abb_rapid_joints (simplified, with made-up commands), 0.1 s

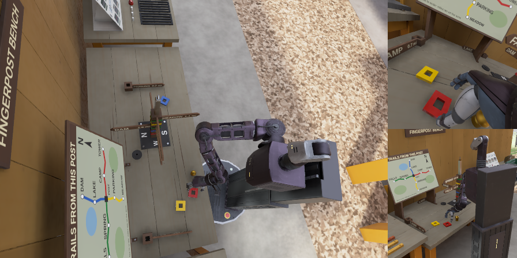R joints 76 -4 -138 118 14 -81 156, 308 102 57, -1 29 -96, 100 5 0, 66, tips 12 0 104, 20 79 105, 5 78 105, -9 34 56, -18 32 50. Torso joints 657. Base. Camera 548 269 1303, -13 -39 -91, -97 -15 20
MoveAbsJ [76.4,-4.3,-138.4,118.0,14.3,-80.8,155.7], v10, fine, tool0;
g_MoveTo 65.5;
Set_thumb [12.5,0.4,104.4];
Set_index [20.0,78.6,105.5];
Set_middle [5.4,78.4,105.4];
Set_ring [-8.7,33.8,55.8];
Set_little [-18.0,32.3,49.8];
Set_torso [657.1];
Set_base [0.0,0.0,0.0];

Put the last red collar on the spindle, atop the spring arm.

MoveAbsJ [73.8,-3.7,-138.6,115.4,12.6,-80.1,154.4], v150, fine, tool0;
g_MoveTo 65.8;
Set_thumb [12.6,0.5,104.7];
Set_index [20.0,78.8,105.4];
Set_middle [5.4,78.6,105.4];
Set_ring [-8.7,33.9,55.9];
Set_little [-17.2,32.4,49.0];
Set_torso [658.2];
Set_base [0.0,-0.2,0.0];
